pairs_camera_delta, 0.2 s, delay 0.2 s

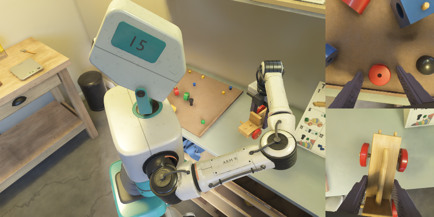R 393 51 997, 12 70 70, 55 54 -63, 52. L -105 -219 1606, 11 70 71, -44 67 -60, 74. Base. Camera 987, -12 -70 -70

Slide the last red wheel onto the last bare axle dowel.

R: position x=+0 y=-1 z=-1 grip=-10 | L: position x=+0 y=+1 z=+1 grip=-40
